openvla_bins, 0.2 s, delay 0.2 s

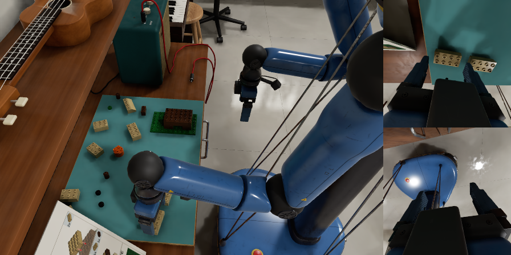R 191 -71 1081, -1 65 76, 8 -75 65, 94. L -99 233 787, -1 65 76, 26 -73 63, 76. Base. Camera 1510, 1 -65 -76

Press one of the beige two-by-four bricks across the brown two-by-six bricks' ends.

128 128 128 128 128 128 255 127 134 136 128 128 128 207 128 128 128
